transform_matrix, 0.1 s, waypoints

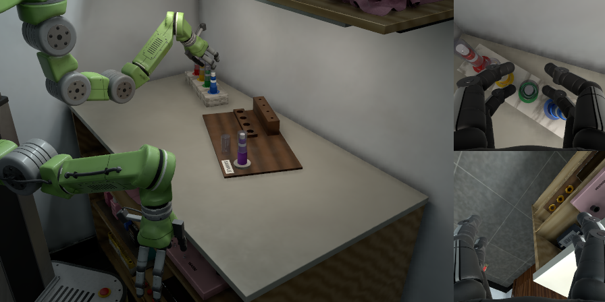R 581 -235 841, 0 0 -100, 0 100 0, 126, tips 18 -74 147, 18 74 147, -18 74 147, -18 -74 147. L 361 758 937, 27 62 -74, 92 -40 0, 40, tips 18 28 147, 18 -28 147, -18 -28 147, -18 28 146. Base. Camera 920 -890 1556, -25 83 -51, 96 28 -1
right matrix: -1.000 0.000 -0.002 0.581 0.000 1.000 -0.001 -0.235 0.002 -0.001 -1.000 0.841; gripper: 0.126; thumb: 0.018 -0.074 0.147; index: 0.018 0.074 0.147; middle: -0.018 0.074 0.147; ring: -0.018 -0.074 0.147
left matrix: 0.294 0.917 0.269 0.361 0.674 -0.398 0.622 0.758 0.677 -0.001 -0.736 0.937; gripper: 0.040; thumb: 0.018 0.028 0.147; index: 0.018 -0.028 0.147; middle: -0.018 -0.028 0.147; ring: -0.018 0.028 0.146
base: 0.000 0.000 0.000

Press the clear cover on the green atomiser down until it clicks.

right matrix: -1.000 0.000 -0.001 0.581 0.000 1.000 0.000 -0.235 0.001 0.000 -1.000 0.841
left matrix: 0.293 0.917 0.269 0.362 0.674 -0.398 0.622 0.757 0.678 -0.001 -0.735 0.961; index: 0.018 -0.028 0.146; ring: -0.018 0.027 0.146
base: 0.000 0.000 -0.001
